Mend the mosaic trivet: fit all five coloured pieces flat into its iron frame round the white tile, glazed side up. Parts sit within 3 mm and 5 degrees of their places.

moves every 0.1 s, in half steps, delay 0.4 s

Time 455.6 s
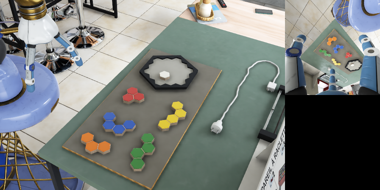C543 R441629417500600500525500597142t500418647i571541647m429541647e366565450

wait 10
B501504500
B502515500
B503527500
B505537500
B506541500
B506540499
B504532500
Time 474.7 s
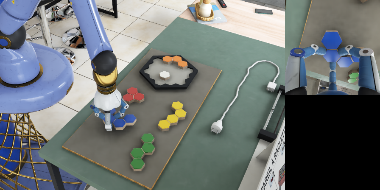C543 R475705444500600499587499451033t500474632i520512632m480512632e440579482

R544500589500514500500e506512559
R545498588501514498500
R542498588501514498500
R542498588500514500500
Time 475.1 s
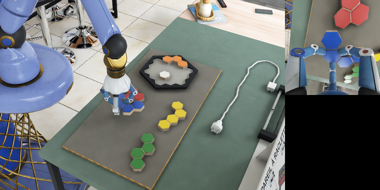C543 R483702460500600500582500442033t500474632i520512632m480512632e439578492

R542500588500514500500
R542500588501514498500
R544498589501514498500
R544498589501514498500e505528551
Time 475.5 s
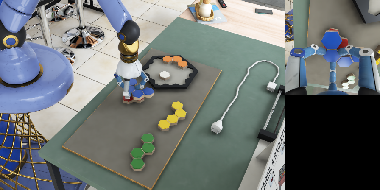C543 R492702480500600499575500433033t500474632i520512632m480513632e440582505

R542498588501514498500
R542498588501514498500
R538498577501516498500
R533500568501514498500
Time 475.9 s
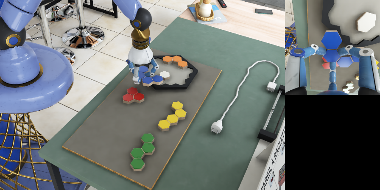C543 R502702499500600499567500426033t500474632i520512632m480513632e441587516

R524502553501512498500
R518502538500510500500
R512506523500506500500
R507510511501504498500
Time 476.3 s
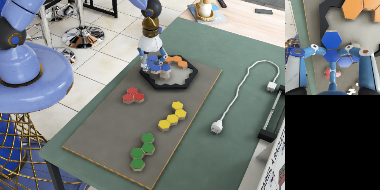C543 R510702517500600499558500419033t500474632i520512632m480513632e443594524

R502508504
R500504500
R500502500
hold
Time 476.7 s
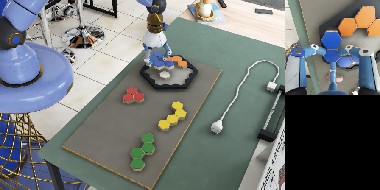C543 R513704523499600499553500415033t500474632i520512632m480513632e444597527

R500500500
hold
hold
hold
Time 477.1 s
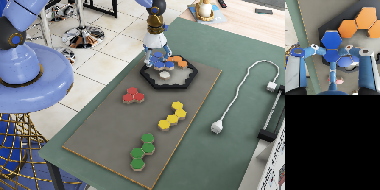C543 R513705523500600500553500415033t500474632i520512632m480513632e444598527

R501502498501500498500
R501508498503502497500
R501510498
R500508500
R500508500
R500508500
